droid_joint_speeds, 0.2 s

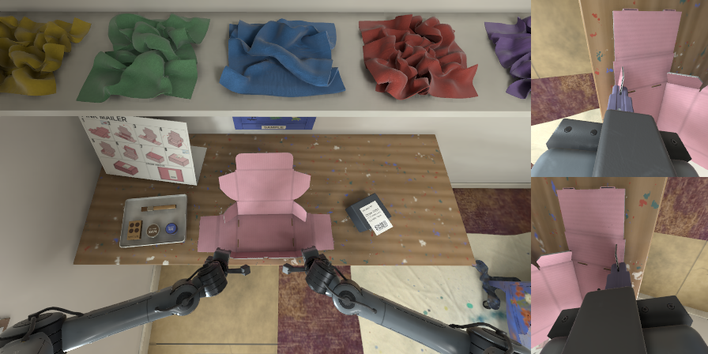R joints -3 43 -67 112 14 -64 136, 248 -154 63, 33 0 -94, -92 -25 -32, 2. L joints 3 44 -76 112 16 -66 143, 242 150 63, 33 1 -94, 92 -22 32, 2. Torso joints 730. Base. Camera 216 0 937, 36 0 -93, 0 -100 0

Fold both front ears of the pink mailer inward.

[0.45, 0.06, -0.28, 0.00, -0.60, -0.11, -0.75, 1.00, 0.40, 0.01, -0.25, 0.00, -0.51, -0.11, -0.83, 1.00, -0.002, 0.000, 0.000, 0.00]
